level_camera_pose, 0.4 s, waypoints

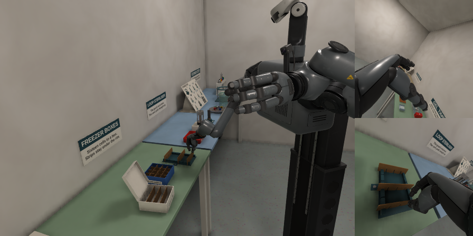R 39 687 1338, -11 99 4, -49 -9 87, 1, tips 17 34 123, 25 59 125, 6 43 75, -13 40 67. L 107 123 488, -98 17 7, 10 24 96, 96, tips 17 13 122, 29 -106 123, 6 -107 125, -18 -107 121. Camera 757, -2 33 94, 100 7 0
R510672584489599504451491587001t500500500i500500500m500500500r500500500 L527531372402517507510524596096t500500500i500500500m500500500r500500500

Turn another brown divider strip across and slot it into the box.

R510673584489599505452491587001i500501499 L527531372402517506510524596096
